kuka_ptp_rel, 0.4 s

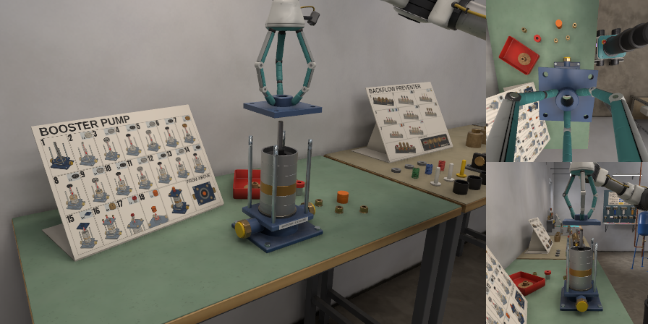R joints 115 -4 -81 83 110 -99 -55, 489 206 322, -1 0 -100, -83 56 1, 41, tips 0 -27 198, 23 14 199, -23 14 199. Torso joints 316. Camera -149 811 458, 75 -58 -31, -61 -79 1

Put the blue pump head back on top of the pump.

PTP_REL {A1 -0.10, A2 -0.18, A3 -0.07, A4 -0.03, A5 -0.11, A6 0.10, A7 0.10}
GRIP(26.4)
